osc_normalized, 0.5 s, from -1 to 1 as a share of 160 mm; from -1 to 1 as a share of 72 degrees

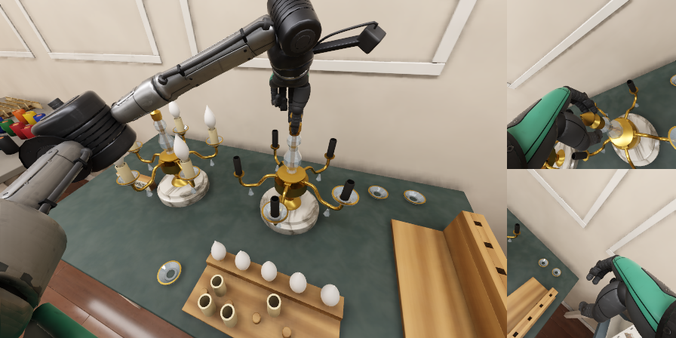R 541 -330 466, 1 0 -100, 98 20 1, 41, tips 15 19 124, 23 75 125, 6 75 125, -10 40 66, -22 39 60. L 559 119 305, 1 0 -100, -97 -24 -1, 30, tips 15 -25 124, 24 -70 125, 6 -69 125, -10 -40 65, -22 -40 58. Base. Head 23 32. Camera 149 34 520, 69 33 -64, 38 -92 -6

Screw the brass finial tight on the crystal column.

[0.000, 0.000, 0.000, 0.000, 0.000, 0.000, 0.13, 0.000, 0.000, 0.000, 0.000, 0.000, 0.000, 0.000, 0.000, 0.000, 0.000, 0.000, 0.000, 0.000, 0.000, 0.000, -0.003, 0.000, -0.002, -0.004, 0.005, -0.005, 0.56, -0.001, -0.033, 0.000, 0.000, 0.028, 0.000, 0.000, 0.030, 0.000, 0.000, 0.000, 0.000, 0.004, -0.001, 0.007, 0.000, 0.000, 0.000, 0.000, 0.000]
